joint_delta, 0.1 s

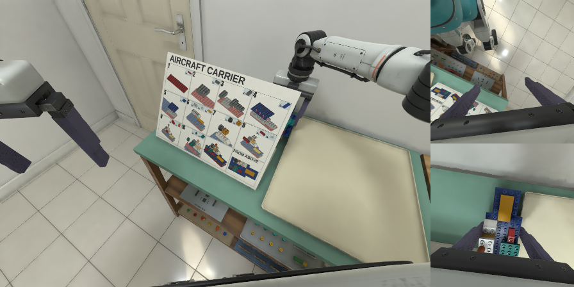R joints 91 29 -104 46 -80 82 52, 619 -307 55, -1 0 -100, -58 -81 0, 95. L joints 133 60 -109 124 -63 95 -119, 340 250 244, 0 0 -100, 0 100 0, 128. Torso joints 332. Base. Camera 147 -7 496, 64 -6 -77, -9 -100 0

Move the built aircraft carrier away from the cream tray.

R481449504425501493478487 L500501500500501500500500 B500500500
